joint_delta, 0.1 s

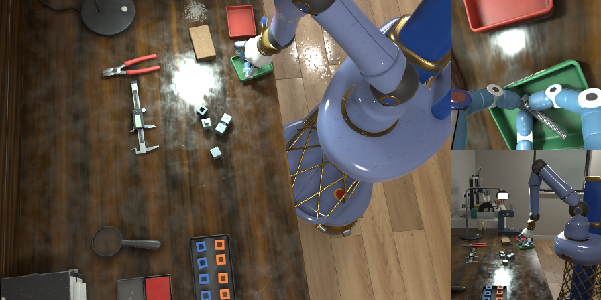R joints 69 42 -18 136 146 19 40, 87 -385 10, 3 -33 -94, -6 94 -33, 12, tips 0 -16 131, 12 5 129, -12 6 130. Torso joints 522. Camera 739 -35 1363, -27 -15 -95, -62 78 5

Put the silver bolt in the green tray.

R501502501498500500500496t500500499i499500500m502499499
